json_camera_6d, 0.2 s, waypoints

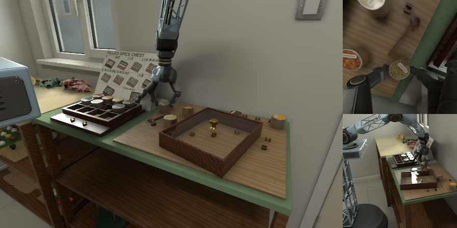R -37 -57 938, -4 92 40, -99 -10 13, 48, tips 0 -38 176, 30 120 161, 0 34 178, -30 120 161. Base. Camera 381, 0 -92 -40
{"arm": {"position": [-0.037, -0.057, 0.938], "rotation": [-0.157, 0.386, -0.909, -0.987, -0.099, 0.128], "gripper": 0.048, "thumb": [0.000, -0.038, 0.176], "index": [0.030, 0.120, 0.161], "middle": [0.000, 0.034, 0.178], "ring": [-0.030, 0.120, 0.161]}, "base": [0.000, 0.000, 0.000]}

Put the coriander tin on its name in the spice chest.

{"arm": {"position": [-0.040, -0.070, 0.931], "rotation": [-0.144, 0.387, -0.911, -0.989, -0.094, 0.116], "gripper": 0.033, "thumb": [0.000, -0.005, 0.164], "index": [0.030, 0.112, 0.167], "middle": [0.000, -0.013, 0.156], "ring": [-0.030, 0.112, 0.167]}, "base": [0.000, 0.000, 0.000]}
